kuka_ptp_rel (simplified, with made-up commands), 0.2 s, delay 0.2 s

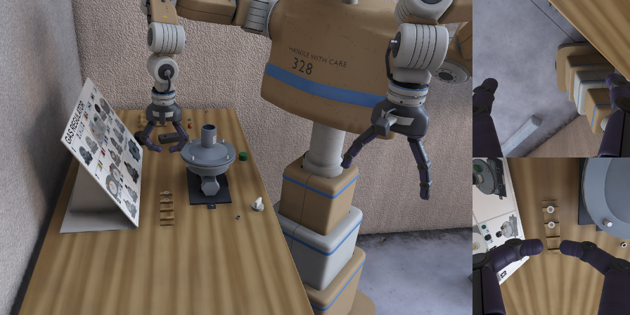R joints 105 35 -116 99 -71 9 23, 405 -279 150, 0 1 -100, -65 76 0, 17, tips 0 -17 130, 0 17 131. L joints 137 31 -127 99 -75 36 -120, 398 294 321, 0 0 -100, 0 -100 0, 126, tips 0 75 146, 0 -74 147. Torso joints 550. Base. Camera 1083 472 714, -69 -52 -49, -62 78 5

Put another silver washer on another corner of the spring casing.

R: PTP_REL {A1 -5.90, A2 -1.29, A3 -1.39, A4 -4.42, A5 4.20, A6 -3.28, A7 -2.58}
L: PTP_REL {A1 0.03, A2 0.03, A3 0.02, A4 0.08, A5 -0.01, A6 -0.01, A7 0.05}
